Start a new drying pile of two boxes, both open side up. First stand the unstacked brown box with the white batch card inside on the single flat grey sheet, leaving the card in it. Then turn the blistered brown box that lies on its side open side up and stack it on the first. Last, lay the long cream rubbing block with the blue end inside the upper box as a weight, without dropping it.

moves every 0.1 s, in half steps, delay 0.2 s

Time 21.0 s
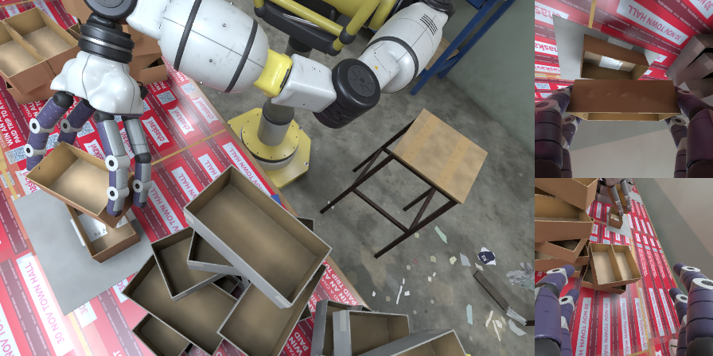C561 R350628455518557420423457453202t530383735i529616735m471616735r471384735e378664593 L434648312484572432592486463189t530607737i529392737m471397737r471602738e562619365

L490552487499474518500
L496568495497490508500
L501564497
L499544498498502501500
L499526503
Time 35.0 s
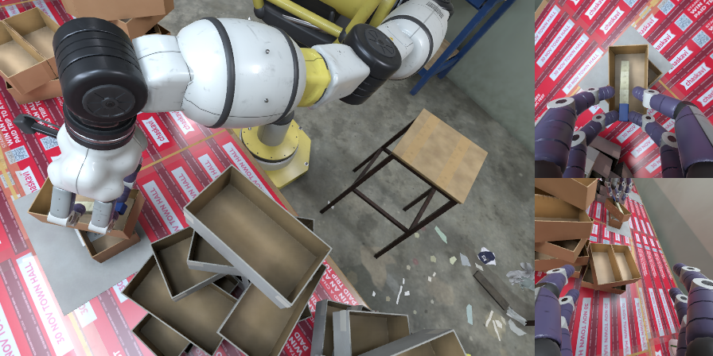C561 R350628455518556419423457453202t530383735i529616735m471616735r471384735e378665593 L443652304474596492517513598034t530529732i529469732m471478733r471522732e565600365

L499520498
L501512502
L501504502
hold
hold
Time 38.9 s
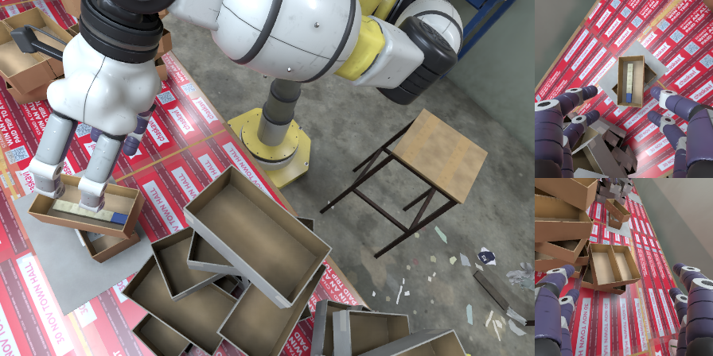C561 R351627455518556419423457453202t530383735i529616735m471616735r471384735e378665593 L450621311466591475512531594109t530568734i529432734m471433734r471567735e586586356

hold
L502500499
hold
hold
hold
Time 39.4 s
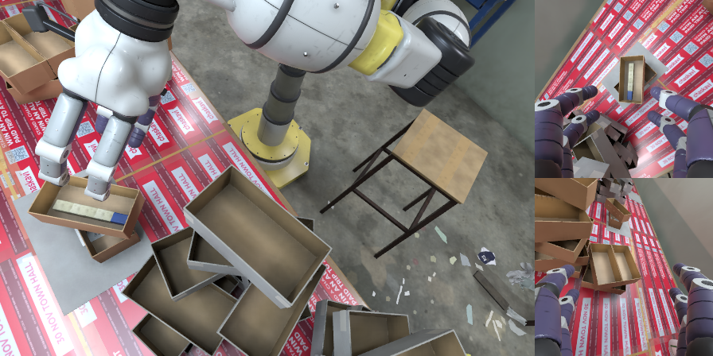C561 R350628455518556419423457453202t530383735i529616735m471616735r471384735e378665593 L451618312466590474513532594110t530568734i529432734m471433734r471567735e588585355

hold
hold
hold
hold
hold
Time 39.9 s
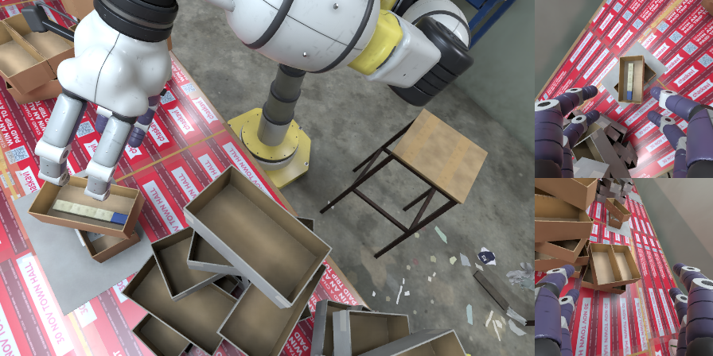C561 R350628455518556419423457453202t530383735i529616735m471616735r471384735e378665593 L451618312466590474513532594109t530568734i529432734m471433734r471567735e588585355

hold
hold
hold
hold
hold
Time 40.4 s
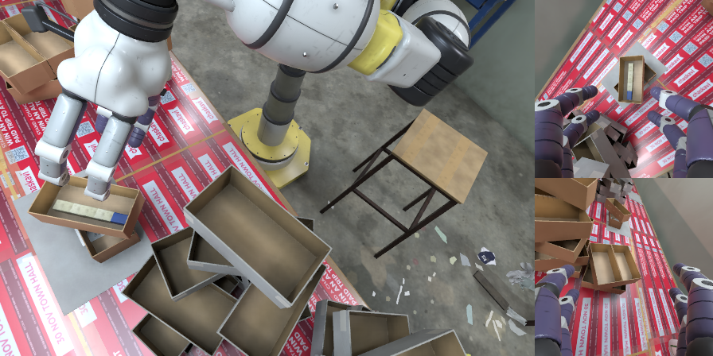C561 R350628455518556419423457453202t530383735i529616735m471616735r471384735e378665593 L451618312466590474513532594109t530568734i529432734m471433734r471567735e588585355

done
